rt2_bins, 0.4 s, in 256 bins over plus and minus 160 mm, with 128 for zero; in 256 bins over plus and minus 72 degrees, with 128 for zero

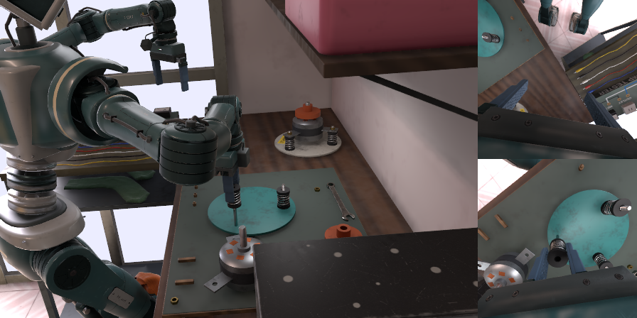R 261 -370 916, 0 0 -100, 89 46 0, 33. L 416 14 1083, 0 0 -100, 0 100 0, 110. Base. Camera -383 -1043 1455, 64 64 -44, 68 -73 -6

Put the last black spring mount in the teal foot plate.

0 128 128 124 128 128 128 206 128 128 128 128 128 128 0 128 128 128
